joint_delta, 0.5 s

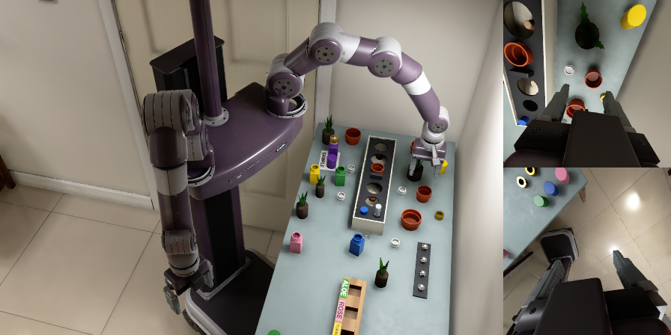R joints 42 22 20 117 0 21 -42, 300 -404 1053, 0 0 -100, 0 -100 0, 94. L joints 36 44 45 57 0 34 84, 422 455 925, 0 0 -100, 87 50 0, 66. Torso joints 851. Base. Camera 954 -763 2210, -53 47 -71, 70 71 -5

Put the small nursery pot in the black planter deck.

L500629461412502493497500 B500500500
